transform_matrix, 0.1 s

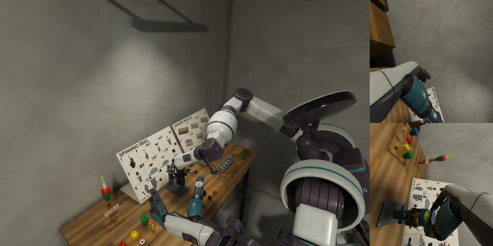R 702 196 185, 57 -46 -68, 65 76 2, 24, tips 21 27 153, 22 88 154, 9 54 86. L 450 531 409, 69 -72 12, -72 -65 24, 119, tips 21 14 152, 30 -130 154, 6 -130 154. Base. Camera 170 866 817, 54 -73 -41, -81 -58 -3
right matrix: -0.509 0.646 0.569 0.702 0.453 0.763 -0.461 0.196 -0.732 0.024 -0.681 0.185; gripper: 0.024; thumb: 0.021 0.027 0.153; index: 0.022 0.088 0.154; middle: 0.009 0.054 0.086
left matrix: 0.090 -0.723 0.685 0.450 0.251 -0.649 -0.718 0.531 0.964 0.237 0.123 0.409; gripper: 0.119; thumb: 0.021 0.014 0.152; index: 0.030 -0.130 0.154; middle: 0.006 -0.130 0.154
base: 0.000 0.000 0.000

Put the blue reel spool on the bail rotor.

right matrix: -0.509 0.645 0.570 0.702 0.453 0.764 -0.460 0.196 -0.732 0.023 -0.681 0.173; gripper: 0.020; thumb: 0.021 0.029 0.153; index: 0.022 0.085 0.154; middle: 0.009 0.054 0.085
left thumb: 0.021 0.013 0.152
